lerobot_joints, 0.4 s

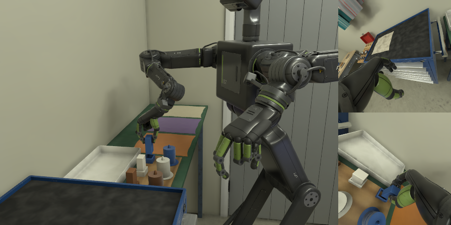R joints 89 18 -107 116 52 -98 128, 418 -48 97, -1 -1 -100, 90 -44 0, 20, tips 15 28 124, 24 62 126, 6 63 125, -10 43 56, -22 41 51. L joints 66 116 -66 116 91 -50 15, 332 529 237, 1 0 -100, -99 -17 -1, 64, tips 15 -7 125, 24 -86 125, 6 -86 125, -10 -40 66, -22 -39 60. Torso joints 479. Base. Camera 620 1065 532, -24 -93 -28, -97 26 -2
{"right_j1.pos": 88.6, "right_j2.pos": 17.8, "right_j3.pos": -107.2, "right_j4.pos": 116.5, "right_j5.pos": 51.6, "right_j6.pos": -97.8, "right_j7.pos": 128.0, "right_grip.pos": 21, "right_thumb_x.pos": 14.8, "right_thumb_y.pos": 27.7, "right_thumb_z.pos": 124.3, "right_index_x.pos": 23.5, "right_index_y.pos": 62.1, "right_index_z.pos": 125.8, "right_middle_x.pos": 6.0, "right_middle_y.pos": 63.0, "right_middle_z.pos": 125.4, "right_ring_x.pos": -10.1, "right_ring_y.pos": 42.7, "right_ring_z.pos": 56.0, "right_little_x.pos": -21.7, "right_little_y.pos": 41.4, "right_little_z.pos": 50.7, "left_j1.pos": 65.8, "left_j2.pos": 116.4, "left_j3.pos": -66.3, "left_j4.pos": 116.0, "left_j5.pos": 91.2, "left_j6.pos": -50.4, "left_j7.pos": 14.6, "left_grip.pos": 67, "left_thumb_x.pos": 14.8, "left_thumb_y.pos": -6.8, "left_thumb_z.pos": 124.6, "left_index_x.pos": 23.8, "left_index_y.pos": -86.1, "left_index_z.pos": 125.4, "left_middle_x.pos": 6.0, "left_middle_y.pos": -85.9, "left_middle_z.pos": 125.0, "left_ring_x.pos": -10.2, "left_ring_y.pos": -40.0, "left_ring_z.pos": 65.9, "left_little_x.pos": -21.5, "left_little_y.pos": -38.7, "left_little_z.pos": 59.7, "t1.pos": 478.8, "forward.pos": 0.0, "left.pos": 0.0, "turn_left.pos": 0.0}

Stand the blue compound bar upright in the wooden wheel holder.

{"right_j1.pos": 88.1, "right_j2.pos": 17.7, "right_j3.pos": -107.7, "right_j4.pos": 116.2, "right_j5.pos": 50.9, "right_j6.pos": -97.5, "right_j7.pos": 128.2, "right_grip.pos": 5, "right_thumb_x.pos": 17.1, "right_thumb_y.pos": 46.3, "right_thumb_z.pos": 118.6, "right_index_x.pos": 22.8, "right_index_y.pos": 52.3, "right_index_z.pos": 122.6, "right_middle_x.pos": 6.1, "right_middle_y.pos": 54.2, "right_middle_z.pos": 121.4, "right_ring_x.pos": -10.5, "right_ring_y.pos": 42.3, "right_ring_z.pos": 55.6, "right_little_x.pos": -21.3, "right_little_y.pos": 41.4, "right_little_z.pos": 50.6, "left_j1.pos": 65.8, "left_j2.pos": 116.3, "left_j3.pos": -66.4, "left_j4.pos": 115.9, "left_j5.pos": 91.3, "left_j6.pos": -50.4, "left_j7.pos": 14.5, "left_grip.pos": 67, "left_thumb_x.pos": 14.8, "left_thumb_y.pos": -6.9, "left_thumb_z.pos": 124.6, "left_index_x.pos": 23.8, "left_index_y.pos": -86.2, "left_index_z.pos": 125.4, "left_middle_x.pos": 5.9, "left_middle_y.pos": -86.0, "left_middle_z.pos": 125.0, "left_ring_x.pos": -10.3, "left_ring_y.pos": -40.0, "left_ring_z.pos": 65.5, "left_little_x.pos": -21.2, "left_little_y.pos": -38.8, "left_little_z.pos": 59.7, "t1.pos": 479.0, "forward.pos": 0.0, "left.pos": -0.1, "turn_left.pos": 0.0}
